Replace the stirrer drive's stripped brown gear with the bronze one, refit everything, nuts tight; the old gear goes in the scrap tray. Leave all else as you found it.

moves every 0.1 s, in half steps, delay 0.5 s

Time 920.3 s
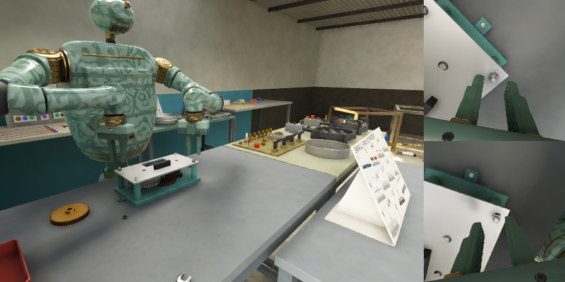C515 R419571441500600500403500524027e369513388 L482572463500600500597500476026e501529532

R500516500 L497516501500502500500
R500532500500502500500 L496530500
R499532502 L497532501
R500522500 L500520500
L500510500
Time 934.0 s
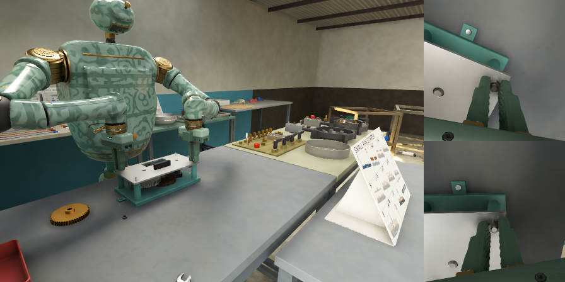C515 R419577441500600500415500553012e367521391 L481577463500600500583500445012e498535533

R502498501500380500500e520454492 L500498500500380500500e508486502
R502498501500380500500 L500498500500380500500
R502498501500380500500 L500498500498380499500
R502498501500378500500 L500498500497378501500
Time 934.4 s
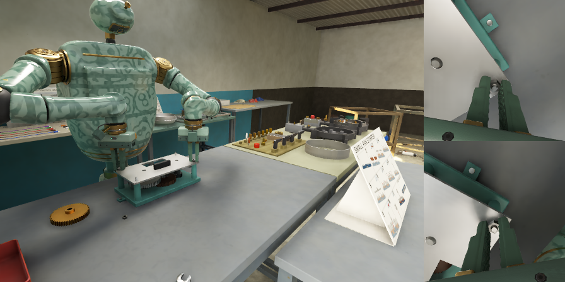C515 R419577441500600500402500479012e370514388 L481577463500600500598500519012e500531533

R502498501500380500500 L500498500499378502500
R502498501500380500500 L500498500500380500500e506488501
R504498502500380500500 L500498500498380499500
R504498502499378502500 L500498500498380499500
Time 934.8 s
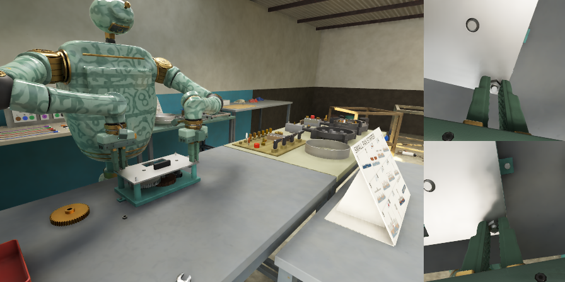C515 R419577441500600500463500407012e373505387 L482577463500600500539499592012e502528533

R504498502499378502500e528452507 L500498500498378499500
R504498502502378501500 L500498500498378499500
R504498502502380501500 L500498500498380499500
R503498504500380500500 L500498500498380499500
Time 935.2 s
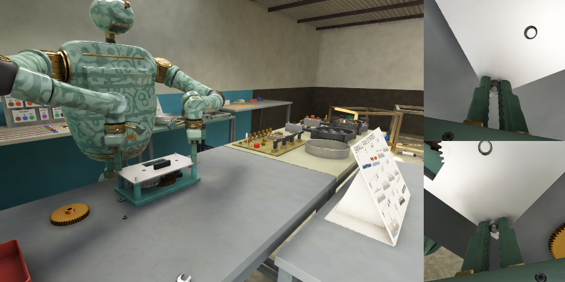C515 R419577441500600500547500412012e377497387 L482577463500600501455499589012e504525532

R503498504499380502500 L500498500500380500500e504488500
R503498504499378502500 L500498500500380500500
R503498504499378502500e524470516 L500498500498378499500
R503498504499380502500e509488504 L500498500498380499500
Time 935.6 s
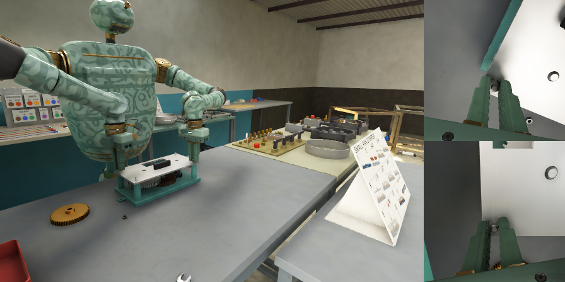C515 R419577441500600500595500469012e382488389 L482577463500600500406500533012e505521532

R503498504500378500500e508494506 L500498500500378500500
R501498503498378499500e504496502 L500498500499378502500
R501498503498388499500e502502501 L500498500497388501500
R501498503498428499500 L500498500498428499500
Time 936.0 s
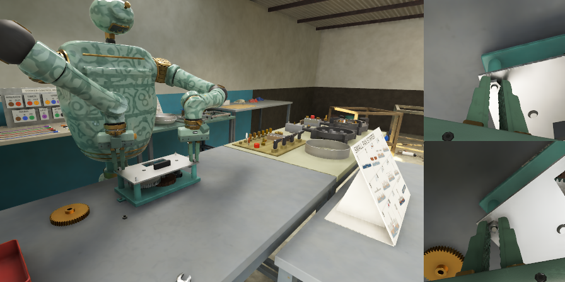C515 R419577441500600500585500553012e386480391 L482577463500600501414500449012e506518531

R502498501498470499513 L500498500500470500513
hold
hold
L499500502498502499500
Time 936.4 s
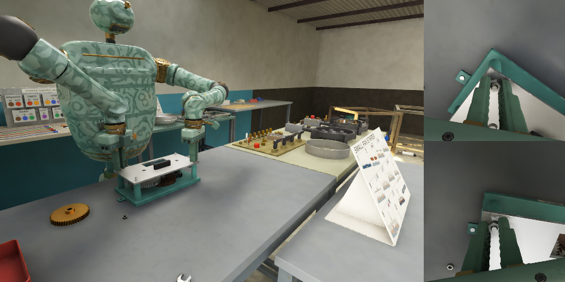C515 R419577441500600501509499600012e387479391 L482577463500600500489500401012e508515531

R499500502500510500500 L499500502498510499500
R499500502500550500500 L500500500500550500500
R500498500500592500500 L498500499500592500500
R498500499500616500500 L498500499500616500500
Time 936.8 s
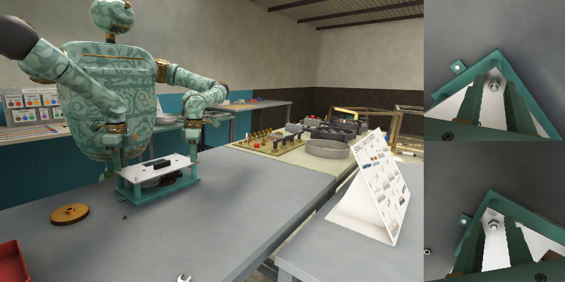C515 R419577441500600500503500600025e387479392 L482577463500600501495501400025e508514530

R498500499500622500500 L499500502501620498500
R499500502501622498500 L499498502501622498500
R499500502501620498500 L499500502500620500500e491522505
R497500501501620498500 L500500500500620500500
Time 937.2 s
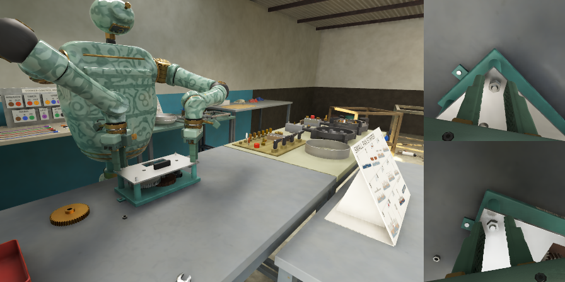C515 R419577441500600500535500594025e385482390 L482577463500600500462500407025e507515531

R500500500500620500500 L500500500500622500500
R500500500500622500500 L500500500500622500500
R500500500500622500500 L500500500501622498500
R497500501498620499500 L500500500499620497500e492520503
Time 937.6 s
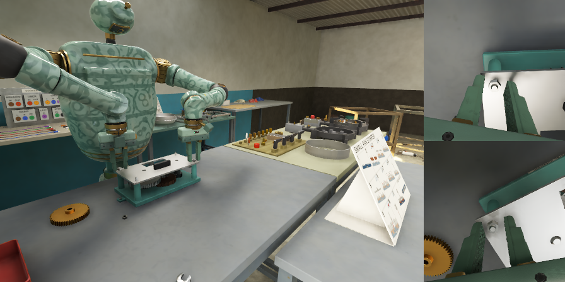C515 R419577441500600500597500522025e380491388 L481577463500600500402500479025e506518532

R497500501498620499500 L499498502500622500500
R499500502499620497500 L499500502500622500500
R500500500501620498500 L500500500500620500500
R500500500501622498500 L498500499500622500500e490520502
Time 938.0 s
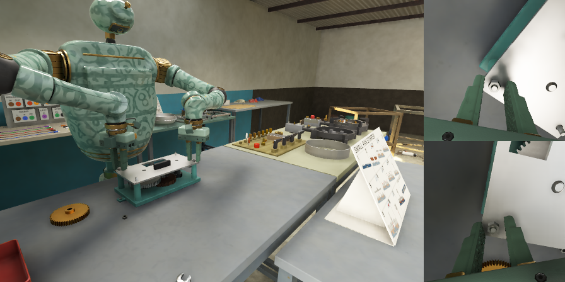C515 R419577441500600500586501449025e376500387 L482577463500600500415500553025e505522532

R500500500500620500500 L500498500501620498500
R499500502498618499500 L499498502499620497500
R499500502498620499500 L499498502498620499500
R499498502500620500500 L499500502500620500500e488522501
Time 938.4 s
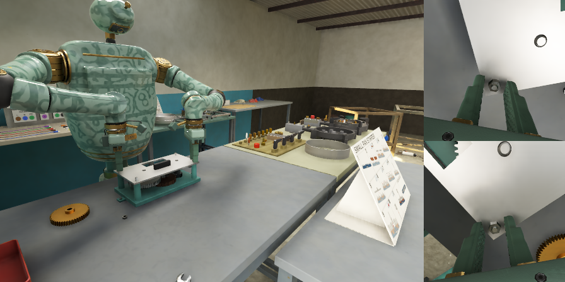C515 R419577441500600501505501400025e372509387 L482577463499600500498500600025e504525533

R498500499500620500500e489526508 L500500500500620500500
R498500499500622500500e496510503 L500500500501622498500
R500500500498622499500e500500500 L500500500501622498500
R499498502498620499500e502500501 L500500500500622500500
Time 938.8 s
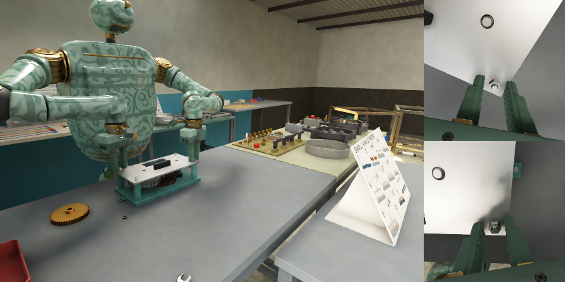C515 R419577441500600500434500424025e368517389 L482577463500600500567500574025e502528533

R499498502500612500475e498508504 L500498500500614500475
R499500502501572498500 L499500502500572500500
R500500500500528500500
R500500500500504500500
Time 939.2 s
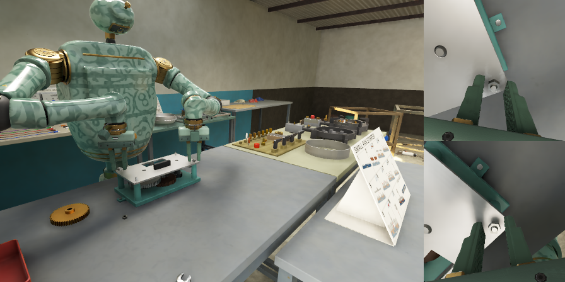C515 R419577441500600500401500513025e367520390 L482577463500600500599500485025e499533533

hold
hold
R500500500500452500500 L500500500500452500500
R500500500500406500500 L500498500500404500500
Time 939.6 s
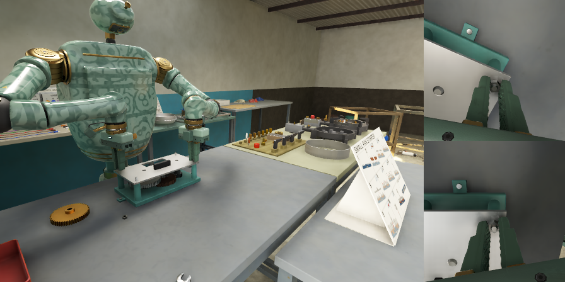C515 R419577441500600500415500553012e367522391 L481577463500600500583500445012e498535533

R500500500500384500500 L500498500500380500500
R500500500500382500500 L500498500500380500500e509486500
R500500500500382500500 L500498500500380500500
R500500500500382500500 L500498500500380500500
R502498501499382502500 L500498500500380500500
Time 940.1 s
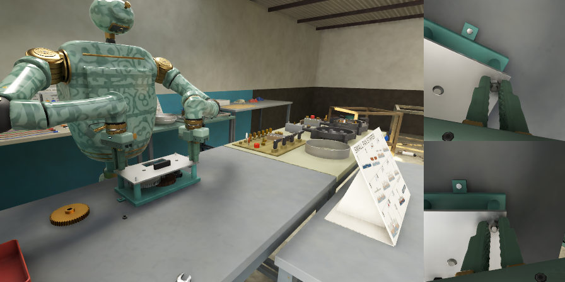C515 R419577441500600500406500533012e368519390 L481577463500600500594500465012e499533533

R502498501499384502500e523454493 L500498500500380500500
R502498501500384500500 L500498500500380500500
R502498501500384500500 L500498500500382500500e507488499
R502498501498382499500 L500498500498380499500
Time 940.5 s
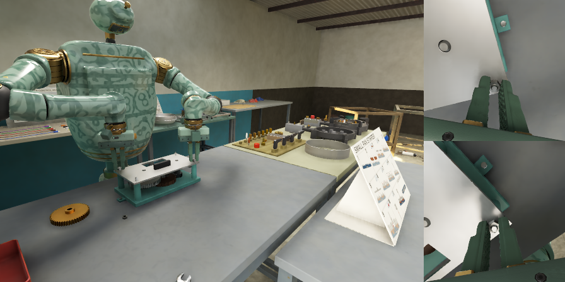C515 R419577441500600500413500451012e370511388 L481577463500600500587500549012e501530533

R504498502498380499500 L500498500498378499500
R504498502498382499500 L500498500498378499500
R504498502500384500500 L500498500498382499500
R504498502500382500500 L500498500498382499500e504488500
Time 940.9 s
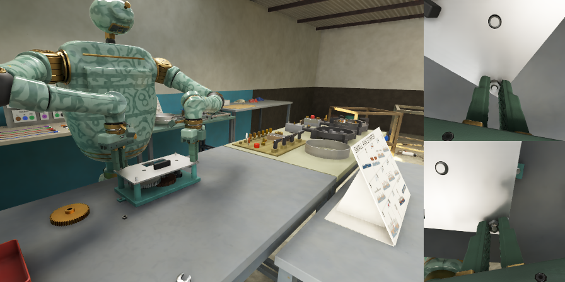C515 R419577441500600501489501401012e374502387 L481577463500600501509499600012e503526532

R504498502501382498500 L500498500498380499500
R503498504500382500500 L500498500498380499500
R503496504500382500500e527452513 L499498502500380500500
R503496504500382500500 L499498502499380502500
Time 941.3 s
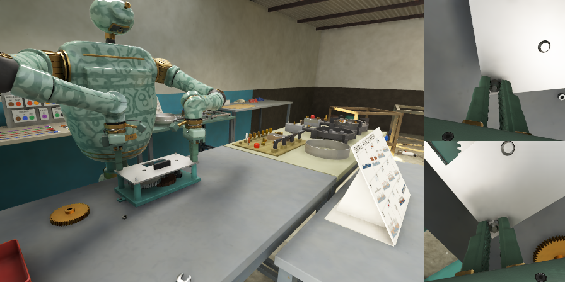C515 R419577441499600500567501426012e378494387 L482577463500600501430499571012e505522532

R503496504500382500500 L499498502499380502500
R501498503500382500500e516474512 L500498500499380502500
R501498503500382500500e508484506 L500498500500378500500
R501498503500382500500e506492505 L499498502500378500500
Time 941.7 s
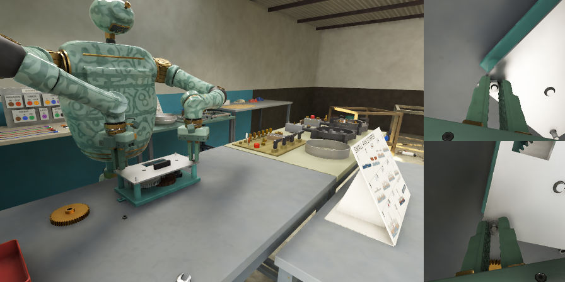C515 R419577441500600500600500502012e383485389 L481577463500600500400501493012e506519531

R501498503500390500500e500502500 L499498502500388500500
R501496503500428500500 L500496500500428500500
R501494503 L500494500500472500500
R502494501500496500500
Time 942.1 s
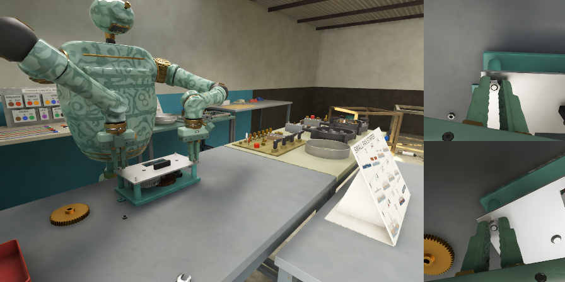C515 R419576441500600500572500569012e387479392 L482577463500600500433500426012e507515531

hold
hold
hold
R500492500 L500490500
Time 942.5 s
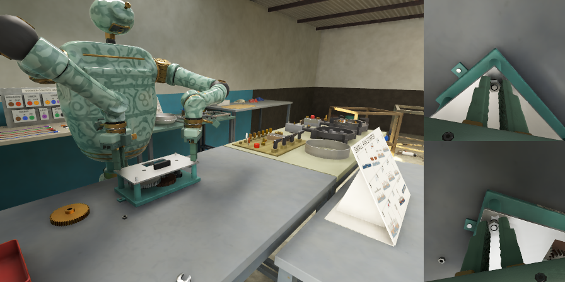C515 R419576441500600500517500598012e387478392 L482576463500600501491501400012e508512530

R500482500500504500500 L499482502500504500500
R495476496500526500500 L504474506500522500500
R489476490500552500500 L508474515500546500500
R484482483500582500500 L516482523500578500500e504506529
R481488480500602500500 L519492529500602500500e503518537
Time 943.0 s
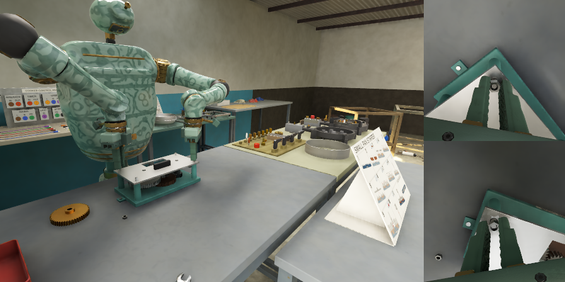C515 R419575441500600500517500598012e387477392 L482575463500600500491500400012e508512530

R480496477501610498500 L521504530500612500500e500524538
R480504477501614498500 L523512531501616498500
R480512477500614500500 L522518533501616498500
R478522476500614500500 L522526533501616498500
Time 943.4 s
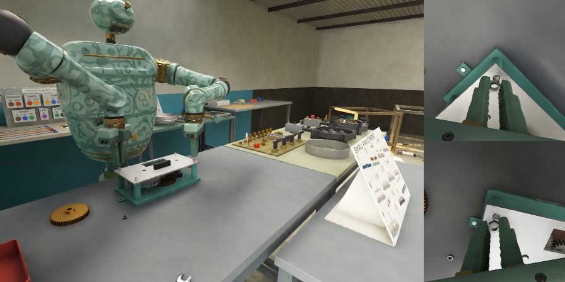C515 R417571439500600500550500587012e381477389 L484571466500600500460500409012e509511534

R481536475500614500500 L523536531500616500500
R480552477500608500500 L523548531501612498500
R483576481500596500500 L521568530501606498500
R485592484498578499500 L519584525501592498500e477554529
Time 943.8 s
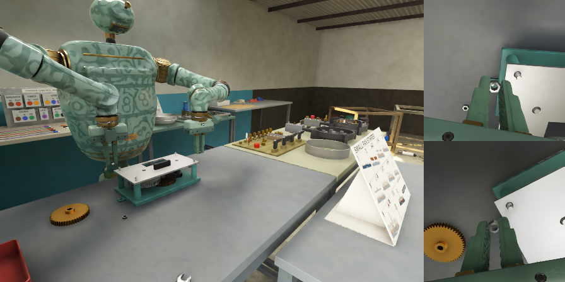C515 R413571434500600500597500524012e370484385 L488573472500600500406500467012e509516542

R491588491498548499500 L512582517500564500500
R495568496498522499500 L506566507500532500500
R498544499 L501542503
R498526499 L499526502
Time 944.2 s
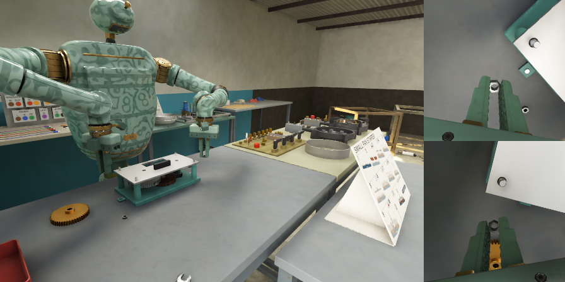C515 R410580430500600501590501456012e361497384 L493581478500600500407500537012e507523550

R500510500 L499512502498500499500
hold
hold
R500500500 L500500500
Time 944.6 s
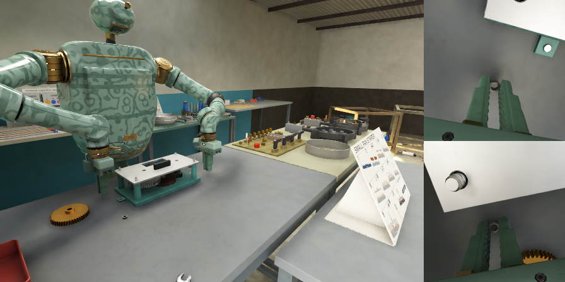C515 R408596428500600500572500431012e361507385 L495597480500600501428499569012e503531552

hold
hold
hold
hold
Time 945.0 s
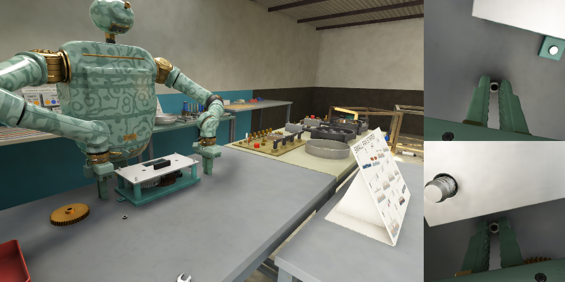C515 R408598428500600500572500431012e361508386 L495598481500600500428500570012e503531552

hold
hold
hold
R500500500500500500515 L500500500500500500515
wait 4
R499492502 L499492502
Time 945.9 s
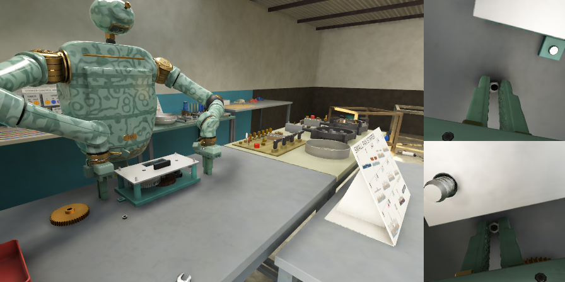C515 R408598428500600500572500431012e361508386 L495598481500600500428500569012e503531552

R499484502500500500515 L499482502500500500509
R500474500 L495456496
R500468500 L487424490
R500460500 L471402477
R499452502 L452394462
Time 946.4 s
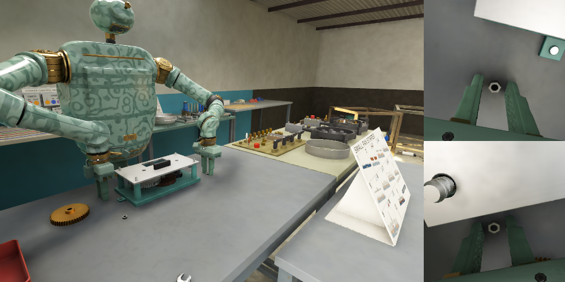C515 R408598428500600500572500431027e361508385 L495598481500600500428500569027e503531552

R499448502 L432404443
R499446502 L418418430
R500450500 L408438423
R498456499 L401452420
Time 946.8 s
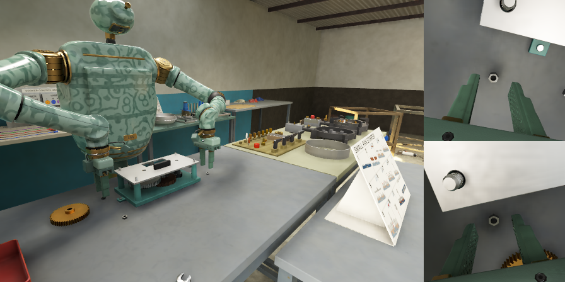C515 R408590428500600500572500431042e360504385 L491582477500600500428500569036e506525550

R500462500 L401472420
R500470500 L406488422e451498397
R499478502 L427506439
R499486502 L454518461
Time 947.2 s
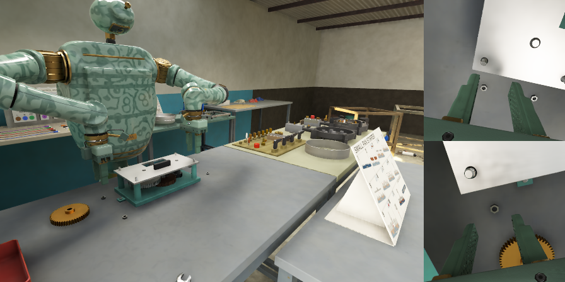C515 R408580428500600500572500431042e358498384 L476567465500600500428500570036e507516531

R501492503 L477520483
R502496501
R500498500501500498500 L498502499
hold
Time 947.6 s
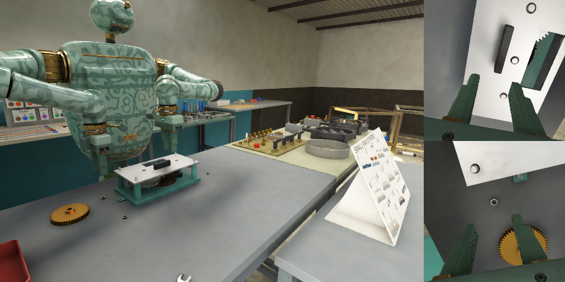C515 R408574428500600500572500431042e357495384 L456564449501600501428500570036e498514509

hold
L499502502
L501514503
L501530503
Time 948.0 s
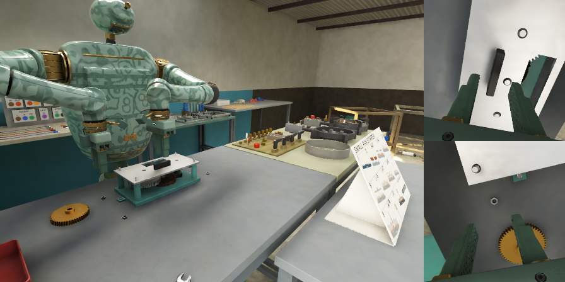C515 R408573428500600500572500431042e356494384 L454567447500600500428500570036e496516507

L499542502
L499544502
L497534501
L499522502
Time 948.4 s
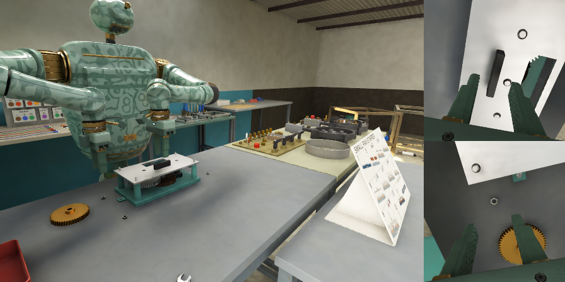C515 R408573428500600500572500431042e356494384 L454568447500600500428500569036e495516507

L499510502
hold
hold
L500500500500500500464
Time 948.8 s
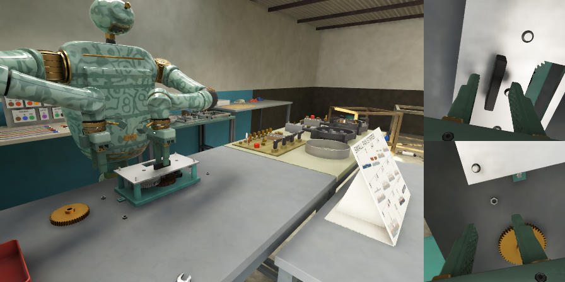C515 R408573428500600500572500431042e356494384 L454577448500600500428500570036e494522509

hold
hold
hold
hold
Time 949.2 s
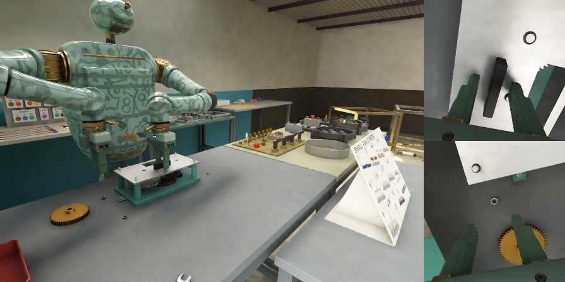C515 R408573428500600500572500431042e356494384 L454577448500600500428500570033e493523509

hold
L500486500
L500474500
L498464499
L501458503
L511456514
L527456531e527480531
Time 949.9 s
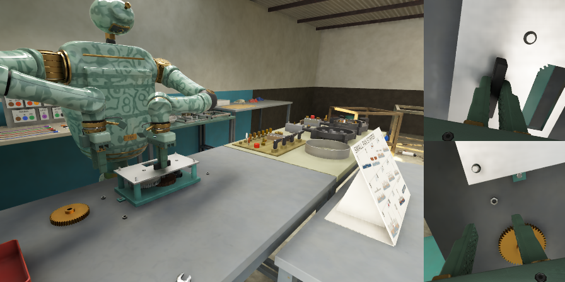C515 R408573428500600500572500431042e356494384 L454577448500600500428500570011e494523509

L553460556e544482561
L573464579
L587472592
R503498504 L590478596
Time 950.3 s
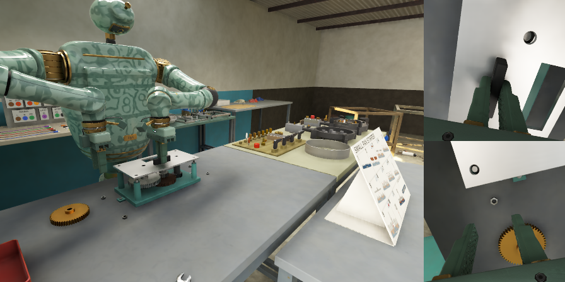C515 R408573428500600500572500431042e356494384 L455571448501600500428500570011e496517509

R518496509 L591484598
R540492519 L591490598
R575488533 L591494598e507498625
R602486546 L591500598e496498624
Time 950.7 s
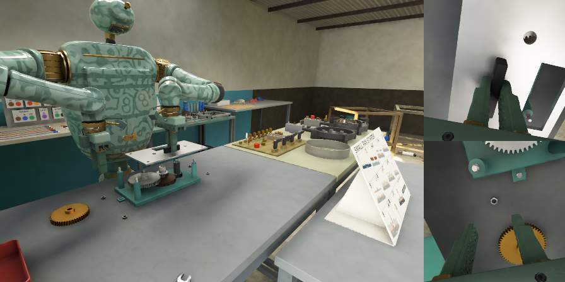C515 R408573428500600500572500431042e356494384 L467563460500600500428500570011e506513525

R615494552 L588508595
R607506551 L580514584
R576520536 L557518562
R542526520 L533518538
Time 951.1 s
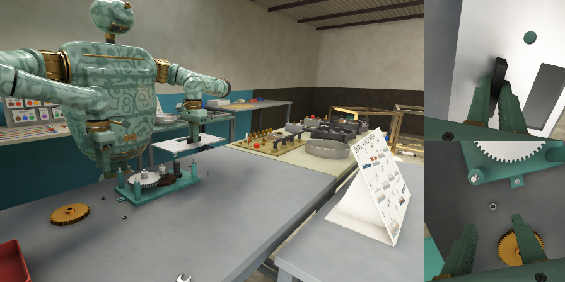C515 R417572432500600500572500431042e366494384 L488561482500600500428500570011e511511551

R515520505 L513510515
hold
hold
hold
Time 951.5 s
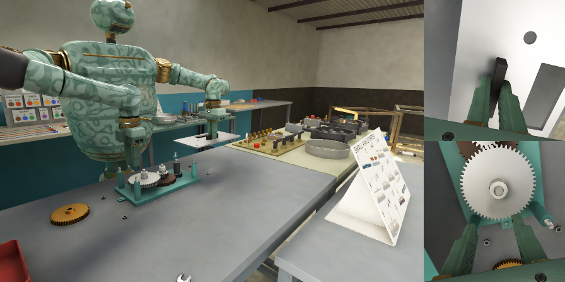C515 R438573441499600500572500431042e389497392 L504564499500600500428500570011e509510572

hold
hold
hold
L496494500
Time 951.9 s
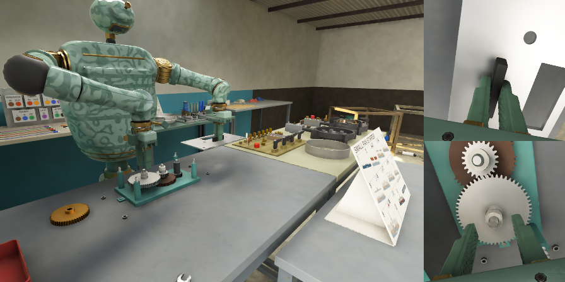C515 R440575442500600500572500431042e391498393 L506566501500600500428500569011e508511573

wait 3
R497520501
R496540500
R497538501
R500522500
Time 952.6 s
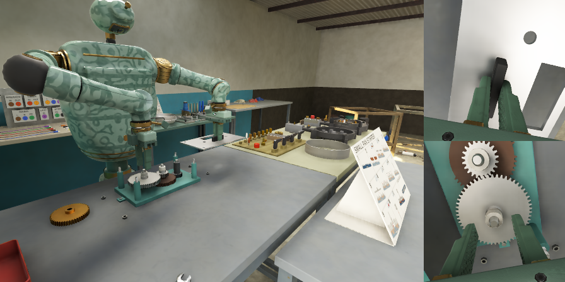C515 R440575442500600500572500431042e390498393 L506566501500600500428500569011e508510573

R500508500
R497502501
hold
hold
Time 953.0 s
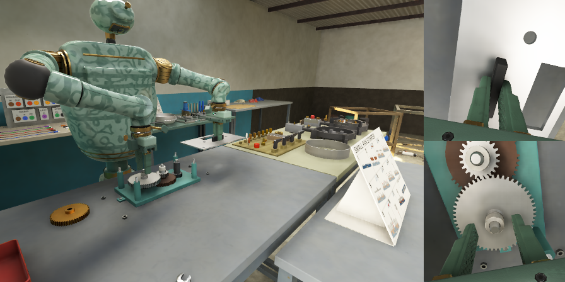C515 R440581442500600500572500431042e391502393 L506566501500600500428500569011e508511573

R498500499500500500474
hold
hold
R499498502
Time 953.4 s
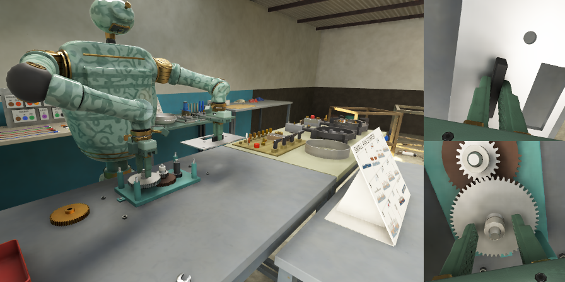C515 R440582442500600500572500431042e391503393 L506566501500600500428500569011e508510573

hold
R499498502500500500492
hold
hold
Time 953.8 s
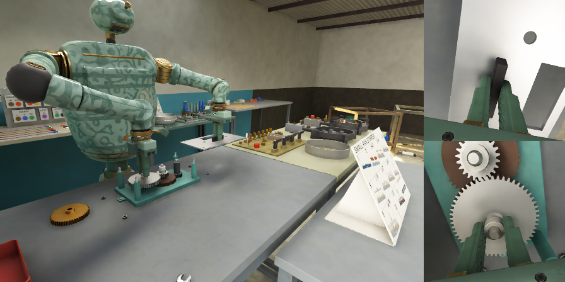C515 R440582442500600500572500431022e391503393 L506566501500600500428500569011e508511573

R498490499
R498478499
R499466502
R498458499
R492452485
R482452467
R466468437
R453488411
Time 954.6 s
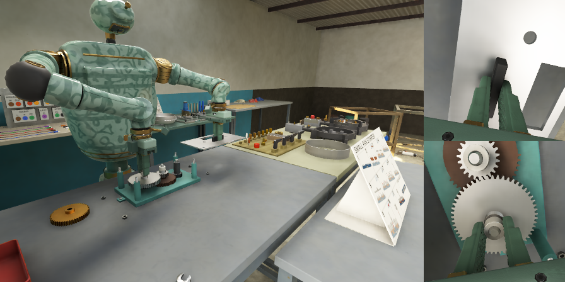C515 R440580442500600500572500431022e390501393 L506566501500600500428500569011e508511573

R448522400
R450554405
R459586423
R472602447
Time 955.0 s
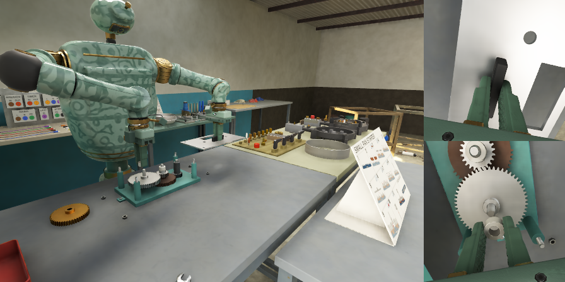C515 R436570435500600500572500431022e383494389 L506566501500600500428500569011e508510573

R483596470
R491576487
R496550498
R497532501
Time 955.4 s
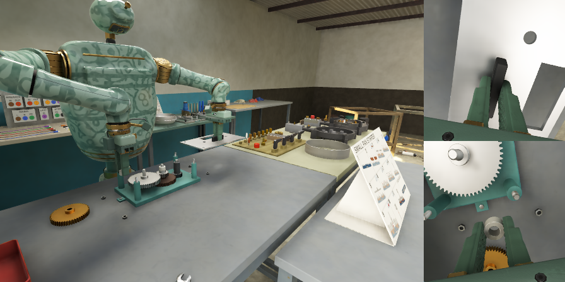C515 R427577418500600501572500431022e366497385 L506566501500600500428500569011e508510573

hold
R499504502
hold
hold
